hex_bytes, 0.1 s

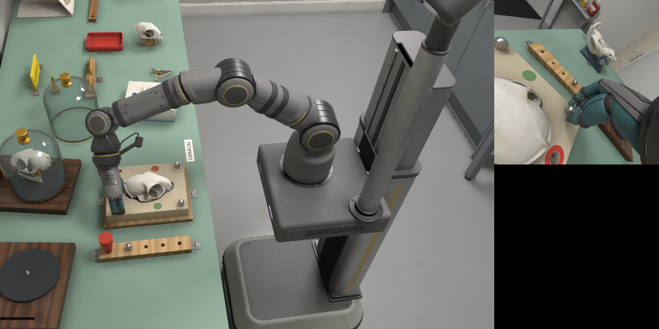R -235 1022 734, 0 100 0, 17 0 -99, 8, tips 11 29 105, 21 53 105, 5 46 104. Base. Camera 1079, 6 75 66, 100 -8 0

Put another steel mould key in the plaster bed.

800800800800800800DEE8007E780480180E801800800800800800800
